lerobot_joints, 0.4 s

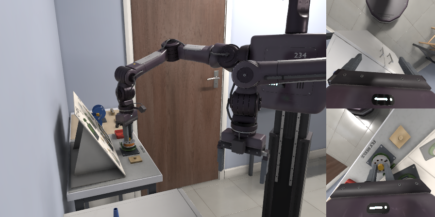R joints 19 98 -39 88 -71 9 164, 342 -592 68, 0 1 -100, 98 20 0, 21. L joints 94 6 -96 87 -84 4 172, 441 -45 115, 0 0 -100, 0 100 0, 110. Torso joints 761. Base. Camera 1081 155 486, -77 -57 -27, -59 81 -2
{"right_j1.pos": 19.5, "right_j2.pos": 98.2, "right_j3.pos": -39.3, "right_j4.pos": 87.9, "right_j5.pos": -70.7, "right_j6.pos": 8.6, "right_j7.pos": 164.0, "right_grip.pos": 19, "left_j1.pos": 93.9, "left_j2.pos": 5.6, "left_j3.pos": -96.5, "left_j4.pos": 87.3, "left_j5.pos": -84.0, "left_j6.pos": 4.0, "left_j7.pos": 171.8, "left_grip.pos": 100, "t1.pos": 761.5, "forward.pos": 0.0, "left.pos": 0.0, "turn_left.pos": 0.0}

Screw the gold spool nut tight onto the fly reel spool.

{"right_j1.pos": 18.2, "right_j2.pos": 99.6, "right_j3.pos": -37.9, "right_j4.pos": 89.0, "right_j5.pos": -70.5, "right_j6.pos": 9.4, "right_j7.pos": 142.7, "right_grip.pos": 19, "left_j1.pos": 93.9, "left_j2.pos": 5.6, "left_j3.pos": -96.5, "left_j4.pos": 87.3, "left_j5.pos": -84.0, "left_j6.pos": 4.0, "left_j7.pos": 171.7, "left_grip.pos": 100, "t1.pos": 761.4, "forward.pos": 0.0, "left.pos": 0.0, "turn_left.pos": 0.0}
